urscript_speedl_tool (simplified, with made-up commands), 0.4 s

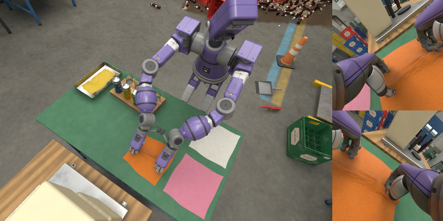R -93 1022 360, 0 100 0, -54 0 -84, 0, tips 18 51 114, 20 59 122, 4 72 123, -12 74 122. L 36 1020 276, 0 100 -1, 54 1 84, 54, tips 14 -12 124, 21 -76 125, 4 -86 125, -13 -80 122. Base. Camera 1035, 5 85 53, 100 -6 0

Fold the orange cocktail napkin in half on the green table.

right: speedl(in_tool([0.001, 0.000, 0.007, 0.00, 0.00, 0.00]), a=5)
right: rq_move(218)
right: set_thumb([-0.005, -0.039, 0.019])
right: set_index([0.002, 0.015, 0.010])
right: set_middle([0.000, 0.000, 0.004])
right: set_ring([0.000, -0.016, 0.000])
left: speedl(in_tool([-0.001, 0.000, 0.001, 0.00, 0.00, 0.00]), a=5)
left: rq_move(255)
left: set_thumb([0.001, -0.025, -0.007])
left: set_index([-0.001, 0.028, -0.005])
left: set_middle([0.000, 0.031, -0.003])
left: set_ring([0.000, 0.032, 0.000])
set_base([0.000, 0.000, 0.000])
